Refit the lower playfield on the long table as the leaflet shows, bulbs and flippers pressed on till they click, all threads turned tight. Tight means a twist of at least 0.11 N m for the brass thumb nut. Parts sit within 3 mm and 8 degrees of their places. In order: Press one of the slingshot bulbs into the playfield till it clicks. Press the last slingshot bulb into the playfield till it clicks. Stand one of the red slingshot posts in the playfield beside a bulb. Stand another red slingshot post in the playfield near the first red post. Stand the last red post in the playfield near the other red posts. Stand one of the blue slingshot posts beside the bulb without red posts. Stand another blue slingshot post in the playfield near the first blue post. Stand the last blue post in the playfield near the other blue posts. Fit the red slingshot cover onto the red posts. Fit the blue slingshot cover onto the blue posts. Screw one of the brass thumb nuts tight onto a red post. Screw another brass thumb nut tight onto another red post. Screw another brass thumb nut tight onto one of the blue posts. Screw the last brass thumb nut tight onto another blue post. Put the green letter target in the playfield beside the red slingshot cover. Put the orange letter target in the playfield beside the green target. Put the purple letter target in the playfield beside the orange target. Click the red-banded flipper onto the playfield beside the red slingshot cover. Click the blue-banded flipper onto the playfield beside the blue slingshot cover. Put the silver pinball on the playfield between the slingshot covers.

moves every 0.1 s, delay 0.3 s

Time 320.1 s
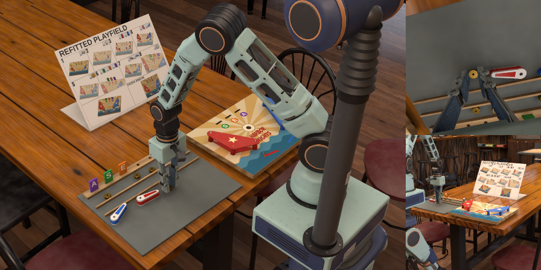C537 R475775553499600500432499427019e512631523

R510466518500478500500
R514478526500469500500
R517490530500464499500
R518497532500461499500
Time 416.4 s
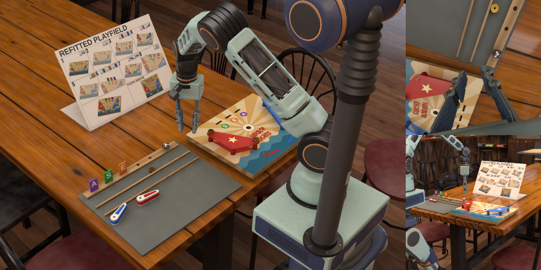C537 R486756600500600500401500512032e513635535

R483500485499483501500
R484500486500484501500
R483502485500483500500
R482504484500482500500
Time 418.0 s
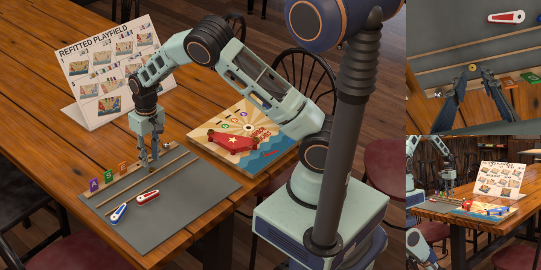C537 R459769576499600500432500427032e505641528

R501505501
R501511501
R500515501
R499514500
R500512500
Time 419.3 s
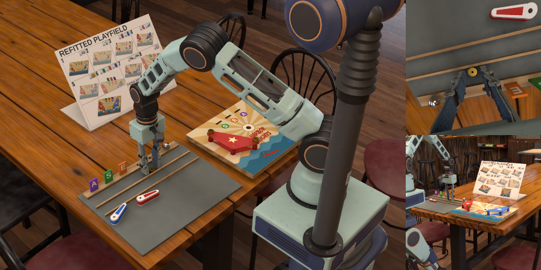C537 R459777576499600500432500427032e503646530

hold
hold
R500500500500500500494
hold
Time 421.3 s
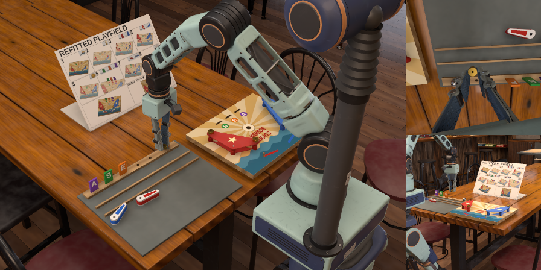C537 R472755582499600500450500413019e514631529

R560500526500469500500
R560500526500468500500
R560501526500469500500e531495518
R560501526500469499500
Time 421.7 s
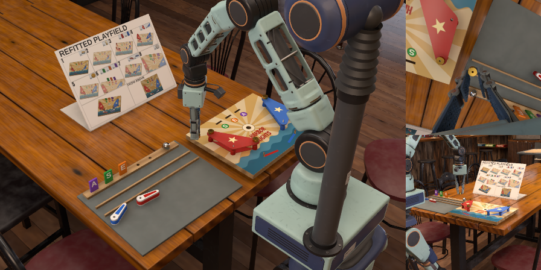C537 R498754594499600500494500400019e530624539

R559500526500469499500
R559500525500469499500
R553500522501473500500
R543500519501477500500
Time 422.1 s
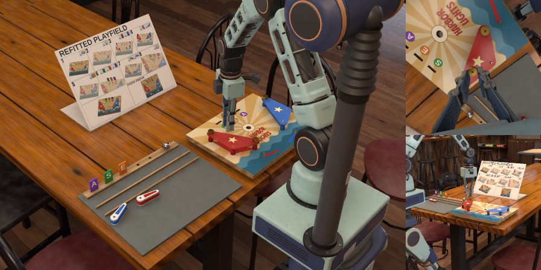C537 R524755606499600500540500408019e544622547

R534500516500482500500
R528501512500485499500
R530501512500485499500
R532501514501483500500
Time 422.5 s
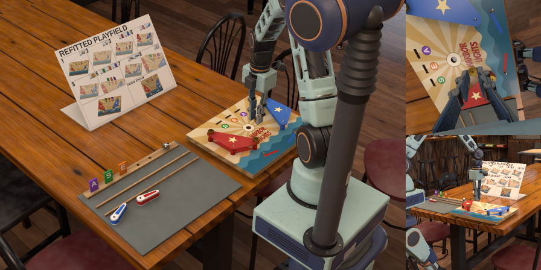C537 R545755615499600500572501431019e558622554

R530503514500484500500
R526504512500487500500
R521505509500490500500
R516505507501491500500
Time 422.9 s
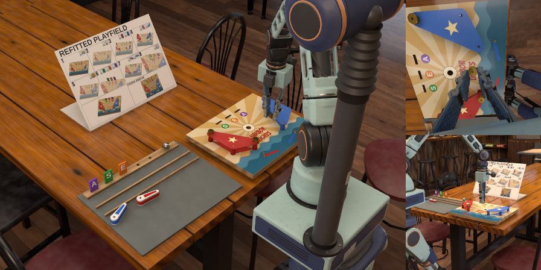C537 R559755621500600500587500450019e566624558

R510506504501494500500
R505506502
R502504501500499500500
hold
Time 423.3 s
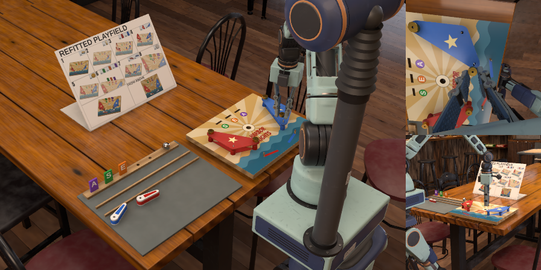C537 R567757625499600500593501464019e573626562

hold
hold
R500501501
R500502501
R501503501
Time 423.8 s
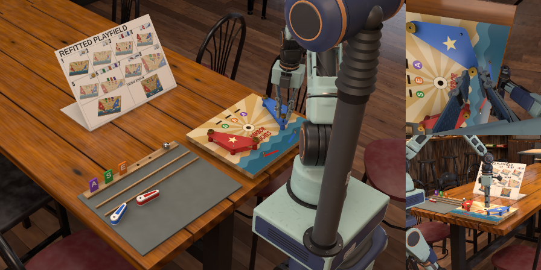C537 R568759625499600500594501465019e574627563

R501504501
R500506500
R499507500
R500506500
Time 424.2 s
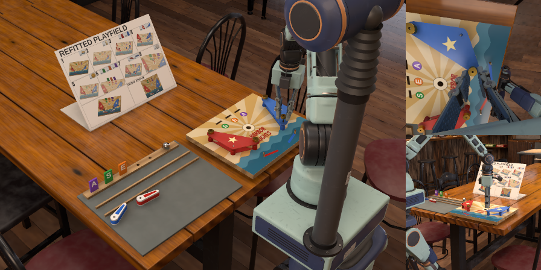C537 R568760626499600500594501465019e574628563

R500505500e496503502
hold
hold
hold
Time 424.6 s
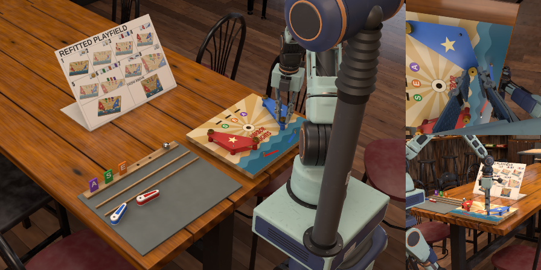C537 R568763626499600500594501465019e574629565

R499500501500524500500
R497500501500549500500
R497500502500557500500
R498500503500556500500
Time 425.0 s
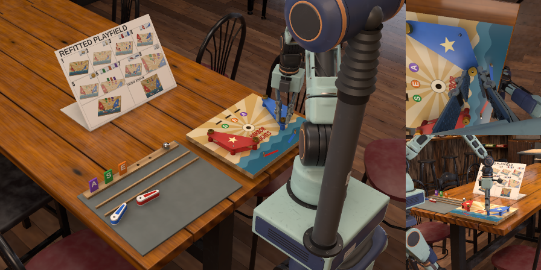C537 R568763626499600500592501461019e573630565

R499500503500557500500
R499500503500557500500e477505502
R500500503499557500500
R501500503499557499500
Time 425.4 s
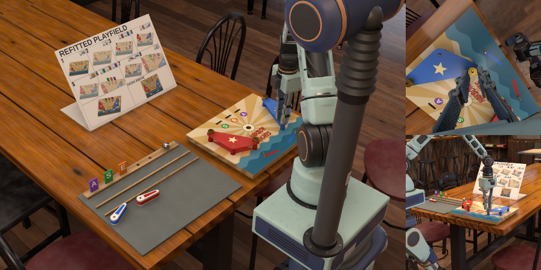C537 R567763627499600500530501405019e565630565

R501500503500557499500
R502500502500557499500
R502500502500557500500
R503500501500557499500e479509500
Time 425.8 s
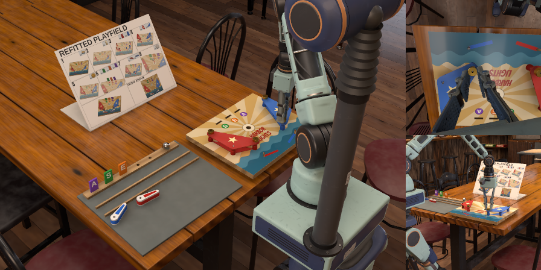C537 R567763628499600500446499416019e556633565

R503500500500558499500
R503500500500556499500
R503500499500557499500
R503500498500557499500e479511499
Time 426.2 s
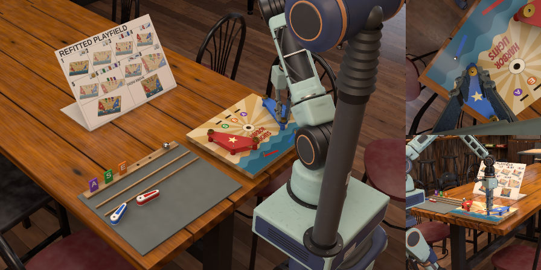C537 R569763629499600500401499487019e548636566

R502500498500557499500
R502500497500557499500
R501500497499557499500
R501500497499556499500
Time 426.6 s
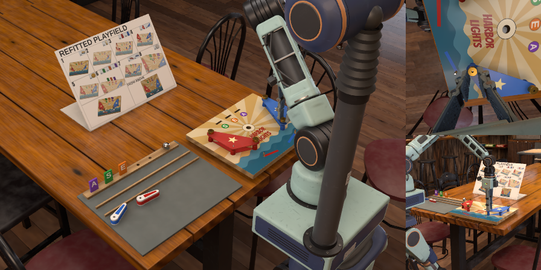C537 R570763628499600500426499567019e540640565

R500499497500557499500e481514499
R499499497500558499500
R499499497500557499500
R498499497500553500500e485514498
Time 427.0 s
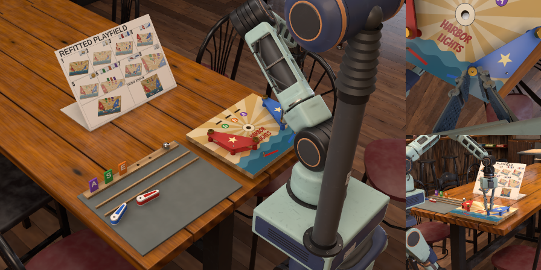C537 R570763627500600500504500600019e532645565

R499499498500532500500
R499499499500511500500
R500499500
hold
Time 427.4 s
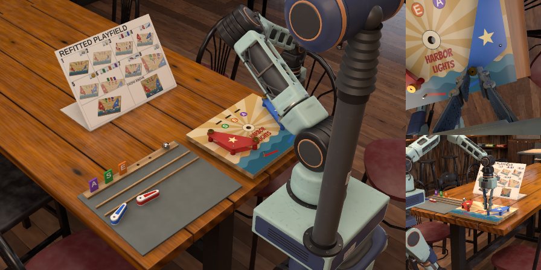C537 R570763626500600500574500567019e525651564

R500499500500500500511
hold
hold
hold
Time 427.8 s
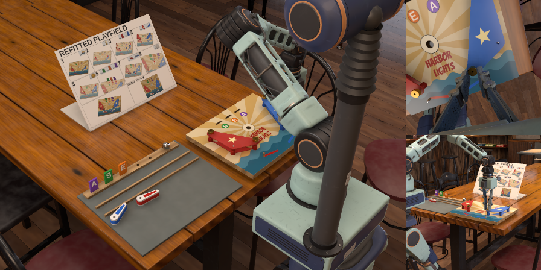C537 R570763626500600500577500564019e524652564

R500501500500496500500
R501501501500476500500
R501501502500454500500
R501500503500445500500e514488502
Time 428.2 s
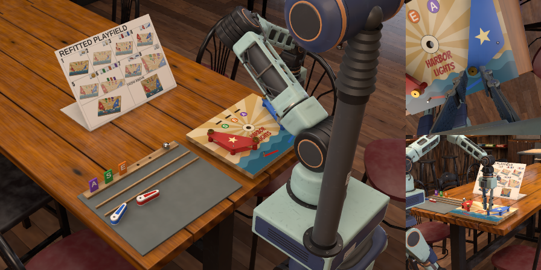C537 R570763626500600500577500564030e524652564

R501500502500442500500
R500500502500443500500
R499500502500443501500e516488501
R499500502500443501500
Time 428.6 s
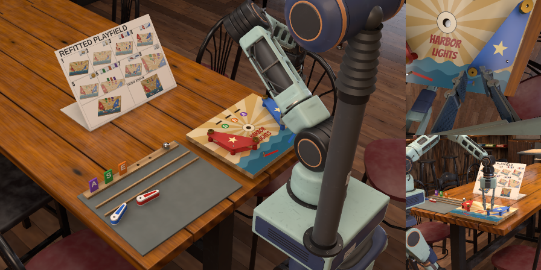C537 R570763627500600500519500598030e529648565

R499500502500443500500
R498499502500443500500
R497500501500443500500
R498500500500442500500e517491500
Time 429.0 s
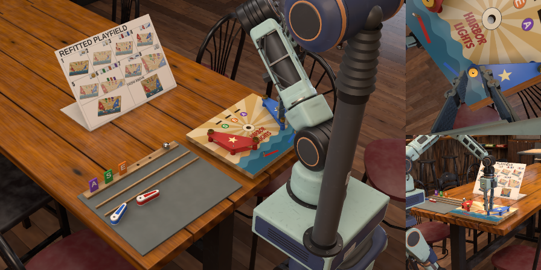C537 R570763628499600500437500578030e536642565

R499500499500443500500
R499500499500443501500
R499499499500443501500
R499500499500443500500e517493500
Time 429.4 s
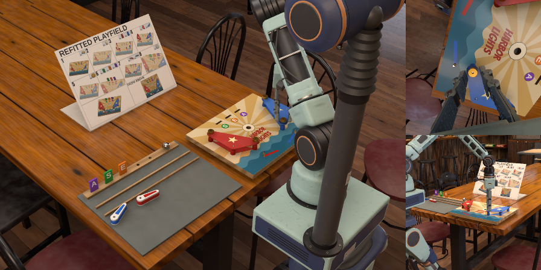C537 R569763628500600500400500502030e544637565

R499500499500443500500
R500500499500443500500
R501500499500443500500
R500500499500443500500
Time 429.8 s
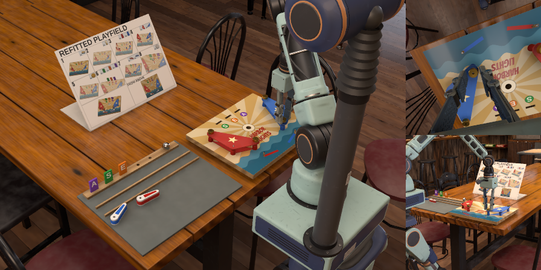C537 R568763628500600500434500425030e553634565

R500500499500444500500e518497500
R501500499500443500500
R501500500500442500500
R501500500500444501500
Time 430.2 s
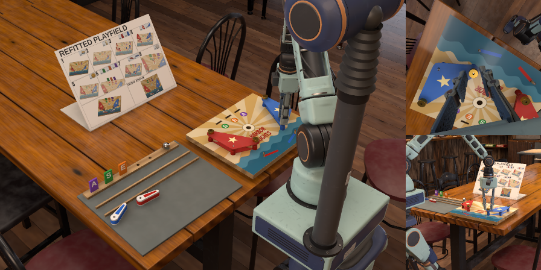C537 R568763627500600500515500401030e562631565

R500500500500447501485e517500501
R500500500500467500500
hold
hold
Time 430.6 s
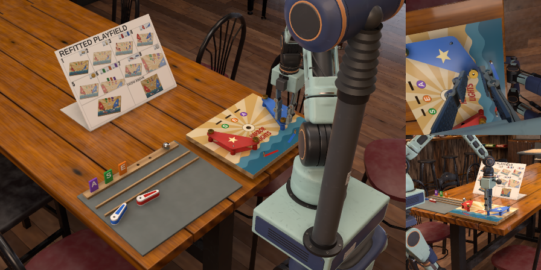C537 R569763627499600500585501448030e571630566

hold
R500500500500500500493
R500500500500504500504
R500500500500524500500
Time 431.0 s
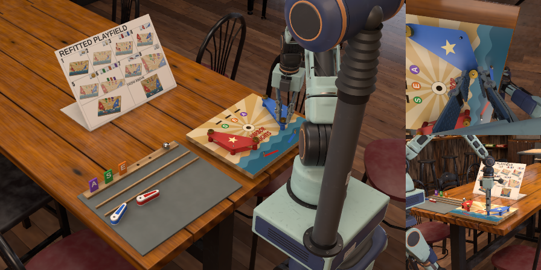C537 R569763627500600500594500465020e572630566

R500501500500546500500
R500500500500556500500
R500500500500557500500
R500500500500558500500
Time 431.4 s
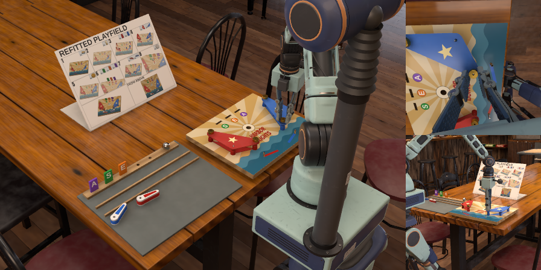C537 R569763627500600500582500443020e571630566

R500500500500557500500
R500500500500556499500e477505500
R500500500499557499500
R500500500499558500500
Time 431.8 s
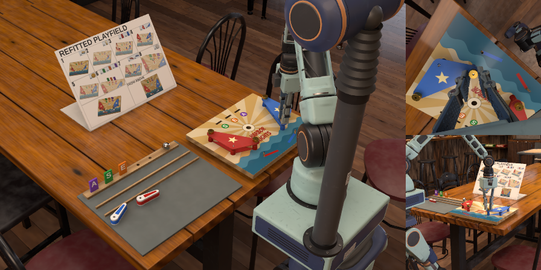C537 R569763627499600500508500400020e563631565

R500500500500557500500
R500500500500556500500e477507500
R500500500500557499500
R500500500499557499500
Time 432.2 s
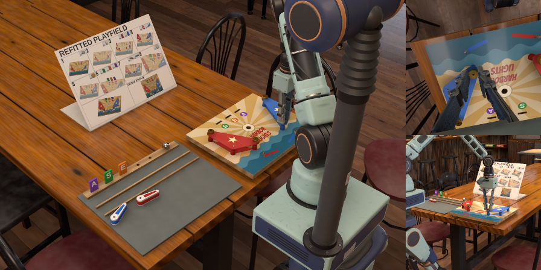C537 R569763627499600500429499429020e554633565

R500500500500558500500
R500500500500558499500
R500500500500556499500
R500500500500557500500
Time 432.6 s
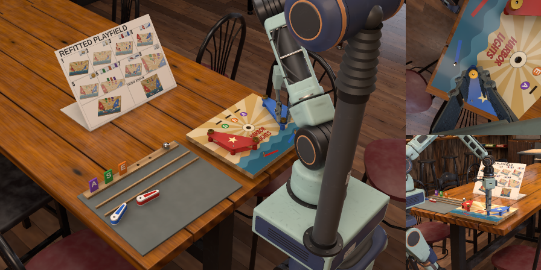C537 R569763627499600500400499509020e545636565

R500500500500558500500e479514499
R500500500500557499500
R500500500500557499500
R500500500500557500500
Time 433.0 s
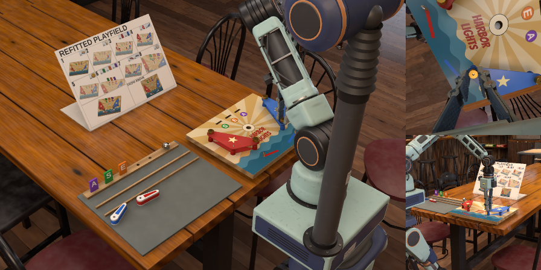C537 R569763627499600500443499582020e537641565

R500500500500557500500
R500499500499557499500e483517500
R500499500499554499500
R500499500500532500500
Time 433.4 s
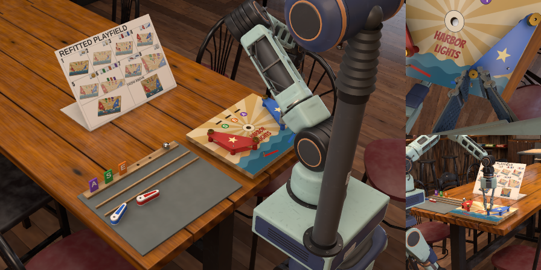C537 R569763627499600500525500597020e529647564

R500499500501511500500
hold
hold
hold
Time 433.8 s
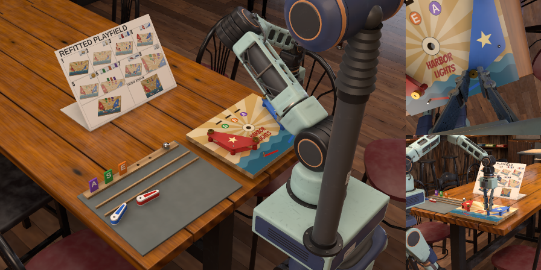C537 R569763627499600500577501564020e524652564

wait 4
R500498500500500500510
hold
hold
hold
R500501499500487500500
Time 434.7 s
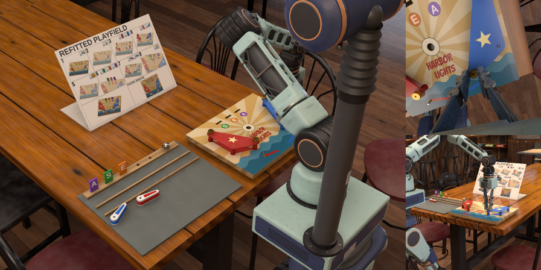C537 R569763627499600500577501564020e524652564

R500501499500464500500e507493500
R500501500500448500500
R500501500500443500500
R501500500500443500500
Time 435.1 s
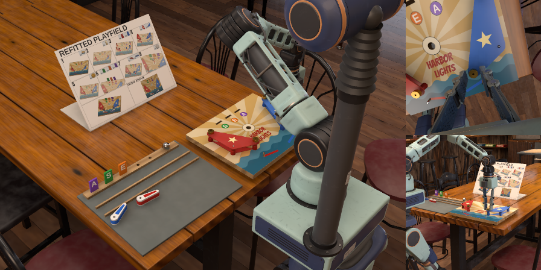C537 R569763627499600500572500569030e525651564

R501500500500442500500e515487501
R500500500500443500500
R499500500500443500500
R500500500500444500500
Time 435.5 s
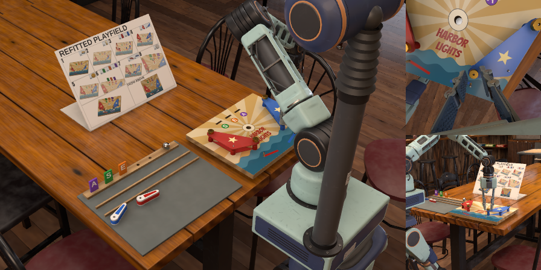C537 R569763627500600500497500600030e531645564

R500499500500443500500e518490500
R500499500499442501500
R500500500499443500500
R500500500500444500500
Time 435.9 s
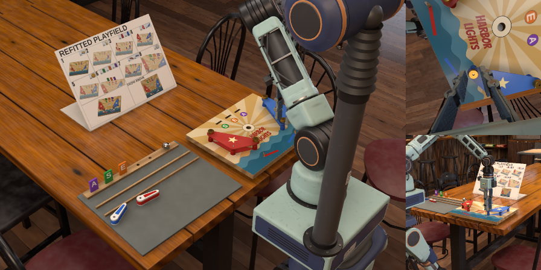C537 R569763627500600500422500563030e538640565

R500500500500443501500e518491500
R500500500500443501500
R500500501500443500500
R500500500500444500500
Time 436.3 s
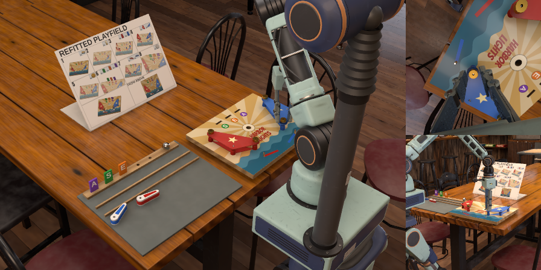C537 R569763627500600500402500480030e547635565

R500500500500443500500
R500500500500443500500
R500500500500444501500
R500500500500443501500e518497500
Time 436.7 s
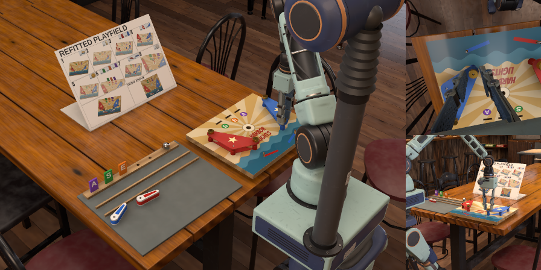C537 R569763627500600500452500412030e556633565

R500500500500443500500
R499500499500444500500
R500500500500443500500
R501500500500456501484
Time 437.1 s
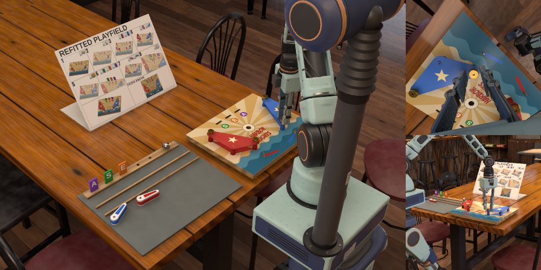C537 R569763627499600500537500407030e564631566

R500500500500479501500
R500500500500495500500
hold
hold
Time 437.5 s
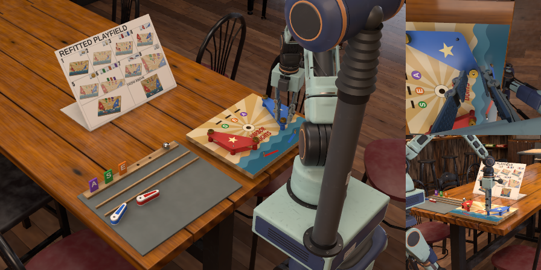C537 R569763627500600500592500461028e573630566

R500500500500500500493
R500500500500513500504
R500500500500537500500
R500500500500552500500
